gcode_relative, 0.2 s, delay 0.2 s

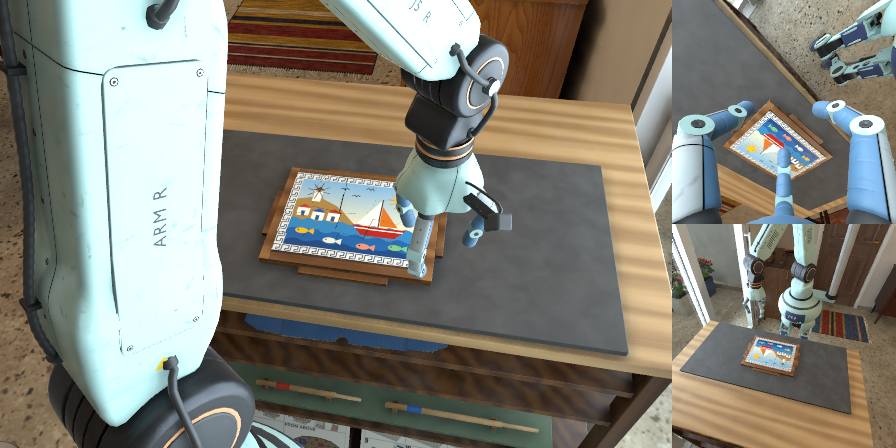R 304 -171 172, 1 0 -100, -34 94 0, 74, tips 0 -45 147, 39 22 147, -39 23 147. Base. Camera -158 -209 718, 63 22 -75, 28 -96 -5

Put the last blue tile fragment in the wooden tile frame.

M2
